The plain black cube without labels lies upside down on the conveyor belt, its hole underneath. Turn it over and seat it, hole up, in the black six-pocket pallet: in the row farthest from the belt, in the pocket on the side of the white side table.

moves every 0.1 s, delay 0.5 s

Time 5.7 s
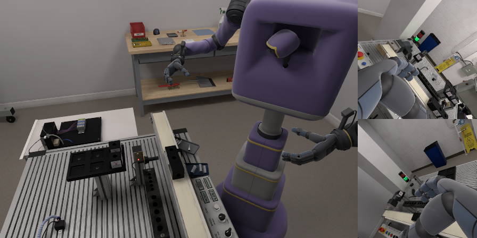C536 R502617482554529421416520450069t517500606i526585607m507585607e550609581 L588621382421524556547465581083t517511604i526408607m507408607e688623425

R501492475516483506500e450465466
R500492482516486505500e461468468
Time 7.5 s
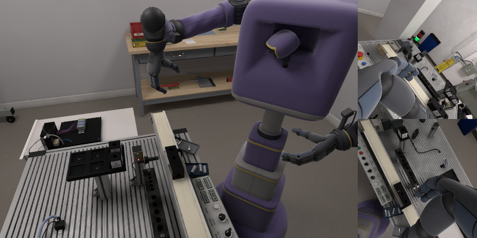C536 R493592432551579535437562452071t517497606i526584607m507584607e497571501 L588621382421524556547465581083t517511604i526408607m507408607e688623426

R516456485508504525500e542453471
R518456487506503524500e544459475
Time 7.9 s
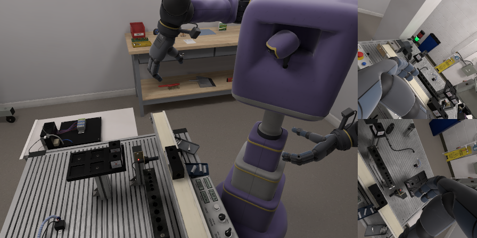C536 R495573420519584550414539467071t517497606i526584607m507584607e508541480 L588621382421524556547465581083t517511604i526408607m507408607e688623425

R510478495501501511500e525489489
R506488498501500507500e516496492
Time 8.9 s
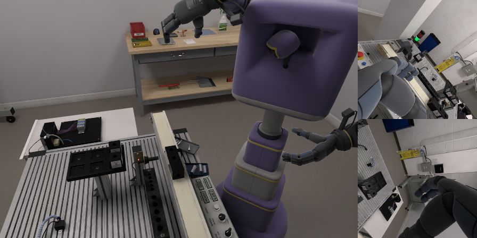C536 R504549411484579559403500475071t517497606i526584607m507584607e532520468 L588621382421524556547465581083t517511604i526408607m507408607e688623425

hold
hold
hold
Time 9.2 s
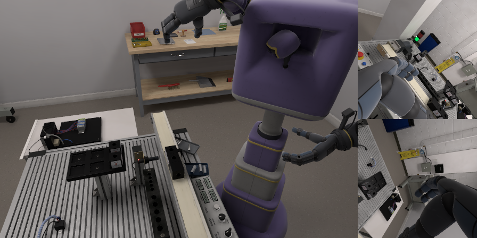C536 R504549411484579559403500475071t517497606i526584607m507584607e532520468 L588621382421524556547465581083t517511604i526408607m507408607e688623425

R501501502 L500501501
R501505502e502506498 L500504501e499505499
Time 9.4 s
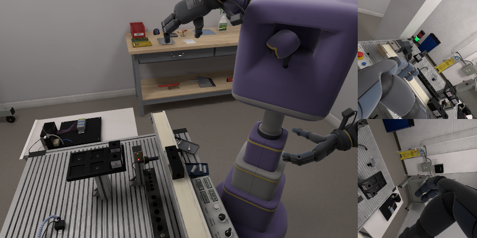C536 R504549412484579559403500475071t517497606i526584607m507584607e532519468 L588621382421524556547465581083t517511604i526408607m507408607e688623425

R500509502e503511498 L500508502e499510498
R500511502e502515497 L500511502e499513498
R501513502e501516498 L501513501e499514498
R501517502e501519498 L501517501e500517498
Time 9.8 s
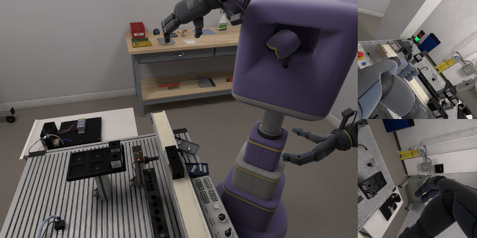C536 R504549412484579559403500475071t517497606i526584607m507584607e532519468 L588621382421524556547465581083t517511604i526408607m507408607e688623425

R500520502e500522498 L500520501e500520498
R500523502e499523498 L500523501e499521499
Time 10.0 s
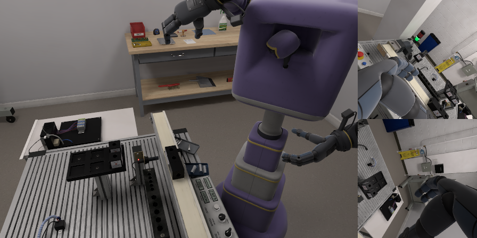C536 R504550412484579559403500475071t517497606i526584607m507584607e532520468 L588622381421524556547465581083t517511604i526408607m507408607e688624425

R500524502e499523498 L500524501e499521500
R500523502e499523498 L501523501e499521499
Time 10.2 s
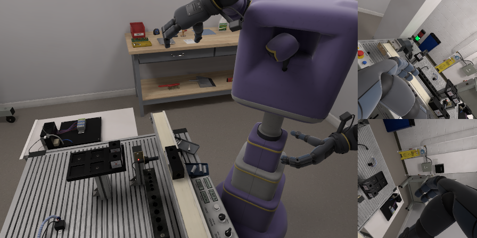C536 R504554412484579559403500475071t517497606i526584607m507584607e532524468 L588626382421524556547465581083t517511604i526408607m507408607e688628425

R500521502e500522498 L501521501e499521499
R501520502e500521498 L501519501e499521498
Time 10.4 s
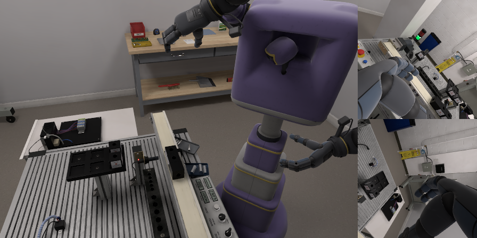C536 R504558412484579559403500475071t517497606i526584607m507584607e532529468 L588630382421524556547465581083t517511604i526408607m507408607e689633425

R501520502e500522498 L500520501e499521498
R501521502e499522498 L500521501e499521498
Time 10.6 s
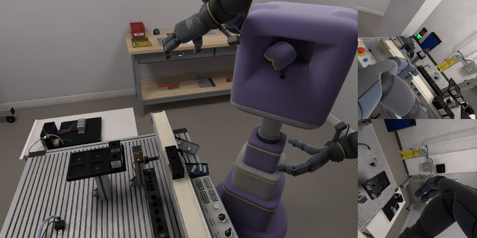C536 R504564412484579559403500475071t517497606i526584607m507584607e531533468 L588636382421524556547465581083t517511604i526408607m507408607e689637425

R500520502e500521497 L500519501e499521498
R500519502e500521497 L500518501e499521498
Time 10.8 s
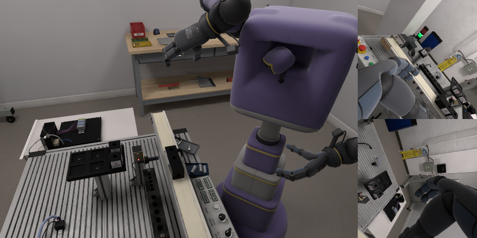C536 R504569412484579559403500475071t517497606i526584607m507584607e530538468 L588641382421524556547465581083t517511604i526408607m507408607e689642425

R501521502e499522497 L500520501e499522498
R501521502e499522497 L500521501e500521498
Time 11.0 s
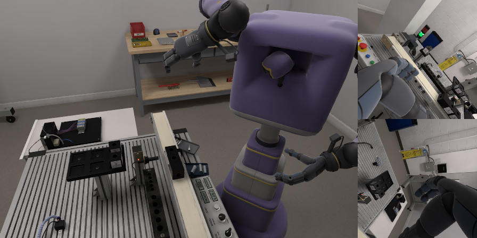C536 R504573412484579559403499475071t517497606i526584607m507584607e530542468 L588646382421524556547465581083t517511604i526408607m507408607e689647425

R500520502e499521497 L501520502e500521498
R500521502e499521497 L501520502e500521499
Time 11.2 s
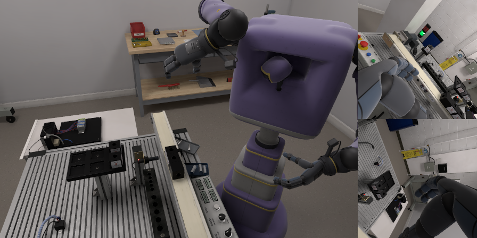C536 R504578412484579559403500475071t517497606i526584607m507584607e530546468 L588650381421524556547465581083t517511604i526408607m507408607e689651425

R500521502e499521497 L500520501e499521498
R500519501500500499500e499520497 L500519501e499521497
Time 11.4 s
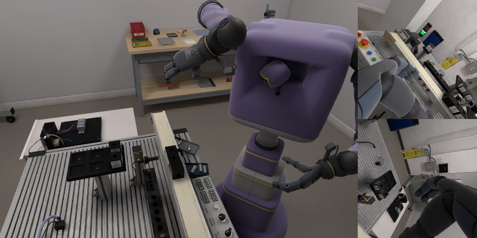C536 R504583412484579559403500475071t517497606i526584607m507584607e529551468 L588655381421524556547465581083t517511604i526408607m507408607e689656425

R500520501e499521497 L500520501e499521498
R500521502e498520497 L500521501e499521498
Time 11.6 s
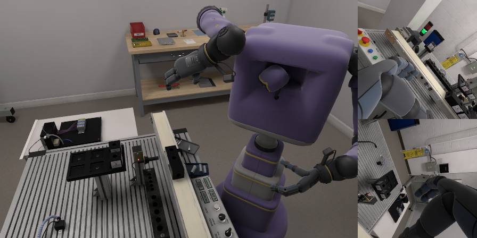C536 R504588412484579559403500475071t517497606i526584607m507584607e529555468 L588660381421524556547465581083t517511604i526408607m507408607e690661424

R500520502e498520498 L500520501e499521498
R501518502e499519497 L500518501e500521497
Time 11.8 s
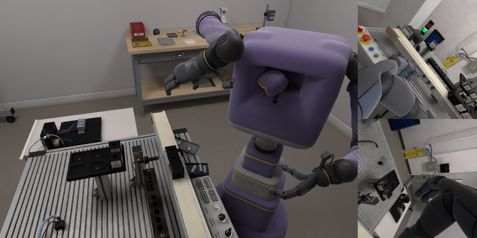C536 R504593412484579559403500475071t517497606i526584607m507584607e528559468 L588665382421524556547465581083t517511604i526408607m507408607e690666424

R501520501e498520497 L501520501e500522498
R500520501e498520497 L501520501e500522498
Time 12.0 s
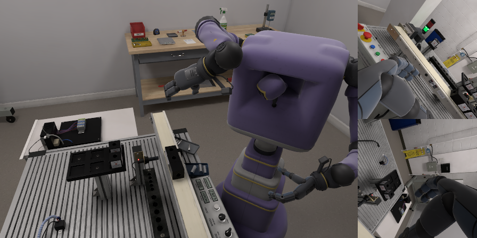C536 R504596412485579559403500475071t517497606i526584607m507584607e528561468 L588668381421524556547465581083t517511604i526408607m507408607e690668424

R500519502e498520497 L500519501e500521497
R501521502e497520497 L500520501e499522497
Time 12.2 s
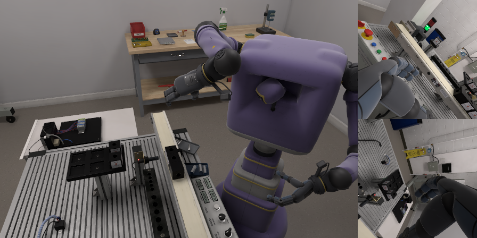C536 R504602412485579559403500475071t517497606i526584607m507584607e527567468 L588674381421524556547465581083t517511604i526408607m507408607e690675424

R500521502e497520497 L500521501e499522498
R500519501e497520497 L500520501e500522497
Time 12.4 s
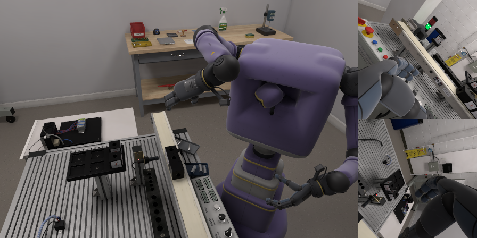C536 R504606412485579559403500475071t517497606i526584607m507584607e526571468 L588678381421524556547465581083t517511604i526408607m507408607e690680423

R500521501e497521496 L501521501e500522497
R501522502e497520497 L501521501e500522497
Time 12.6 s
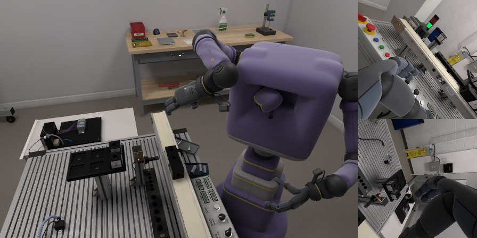C536 R504611411485579559403500475071t517497606i526584607m507584607e525575468 L588683381421524556547465581083t517511604i526408607m507408607e691684423

R501521502e497519497 L500520501e500522497
R500520502e497520496 L500520501e499522497
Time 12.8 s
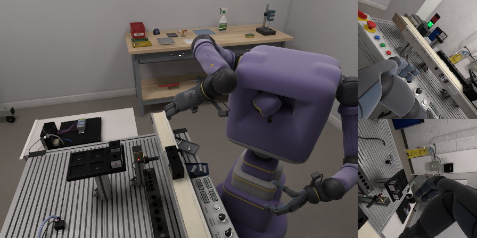C536 R504616411485579559403500475071t517497606i526584607m507584607e524579468 L588688381421524556547465581083t517511604i526408607m507408607e691689423

R500520501e496520496 L500519501e499522497
R500519502e497519496 L500519501e500521497
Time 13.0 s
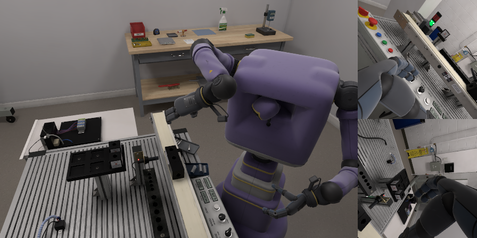C536 R504620411485579559403500475071t517497606i526584607m507584607e523583467 L588692381421524556547465581083t517511604i526408607m507408607e691694422

R501519502e497518497 L500520501e500521497
R501520502e496519496 L501520502e500521497
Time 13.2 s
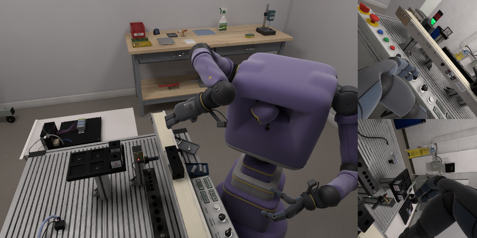C536 R504625411485579559403500475071t517497606i526584607m507584607e522586467 L588697381421524556547465581083t517511604i526408607m507408607e691699422

R501520501e496519496 L501519501e501521497
R500519502e497518496 L500518501e500521496
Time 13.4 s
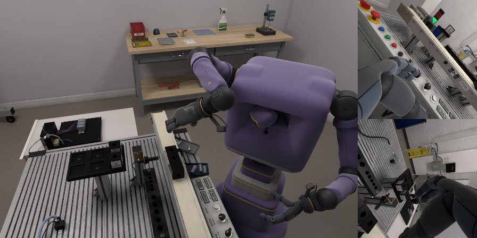C536 R504630411485579559403500475071t517497606i526584607m507584607e521590467 L588702381421524556547465581083t517511604i526408607m507408607e692704421

R500518502e496518497 L500518501e500521496
R500516502e497517497 L500516501e500520495
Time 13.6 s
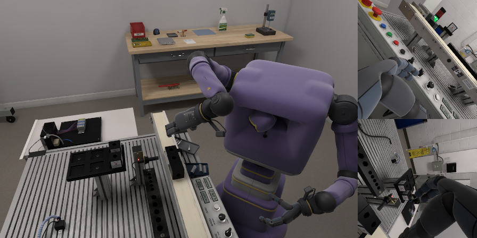C536 R504634412485579559403500475071t517497606i526584607m507584607e520594467 L588706381421524556547465581083t517511604i526408607m507408607e692708421

R501513502e497516497 L501513501e501520495
R501509502500501500500e498513497 L501510501e500516495
